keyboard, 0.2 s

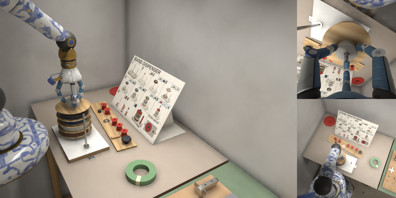R -302 500 937, 0 100 -1, -47 1 89, 52, tips 0 -34 146, 30 17 147, -29 17 146. Base. Camera 676, 2 46 89, 100 -4 0

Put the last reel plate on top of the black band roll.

> f6 x15 thumb 0 -5 2 index 7 4 2 middle -7 3 2
